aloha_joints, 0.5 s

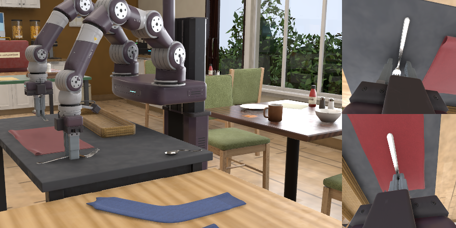R joints -17 37 17 87 0 39 -71, 483 -55 85, -1 0 -100, 100 -3 -1, 6. L joints 16 46 18 84 0 32 -18, 490 313 18, 0 0 -100, -3 -100 0, 36. Torso joints 731. Base. Camera 898 1531 372, -53 -83 -18, -85 53 0
[0.283, 0.800, 0.316, 1.467, 0.005, 0.555, -0.321, 0.38, -0.305, 0.646, 0.291, 1.521, 0.006, 0.685, -1.237, 0.06, 0.731, 0.000, 0.000, 0.000]

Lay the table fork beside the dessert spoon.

[0.283, 0.816, 0.319, 1.455, 0.004, 0.547, -0.321, 0.38, -0.304, 0.650, 0.289, 1.517, 0.006, 0.689, -1.237, 0.00, 0.731, 0.000, 0.000, 0.000]
